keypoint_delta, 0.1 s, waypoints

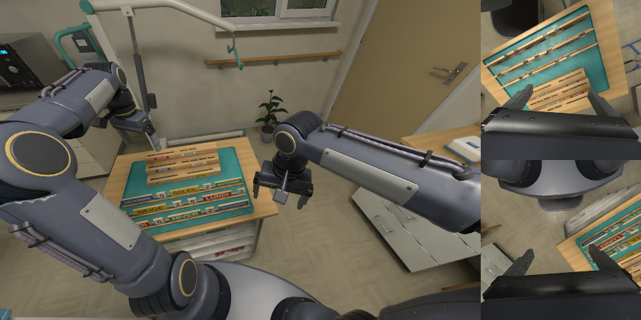R 104 407 241, 0 100 0, -96 0 27, 110. L -341 384 443, 0 100 0, -96 0 27, 110. Base. Camera 1433, 0 72 69, 100 0 0

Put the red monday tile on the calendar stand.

R501500501499501499499500499 L501500500499500501499500501 B499508490
